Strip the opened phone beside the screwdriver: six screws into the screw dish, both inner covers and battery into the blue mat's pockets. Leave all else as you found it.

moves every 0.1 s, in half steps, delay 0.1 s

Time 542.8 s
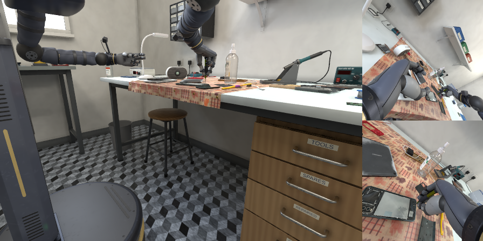C517 R527507473509599511578486561003t515538624i524558626m506554624r490543556l478541551e512455372 L442486520585500447447500415035t515478624i524428625m506428625r490460566l478461559e330483471

R503498499500464500500e517472478
R502500497500464500500
R501500498500464500500t502509497i498491497
R503500499500464500500t501506498i499493497m500501500
R504500498500466500500t501505498
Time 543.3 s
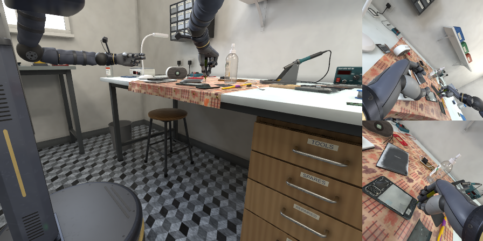C517 R527508473505599514552486584003t515538624i524558626m506555624r490543556l478541551e516449366 L442486520585500447447500415035t515478624i524428625m506428625r490460566l478461559e330483471

R503500499502466501500i499493498r500499501
R503498499502470501500t501506498i498492497
R503498499500482500500t502510497i497490497m500498499
hold
Rt502511497r500501499
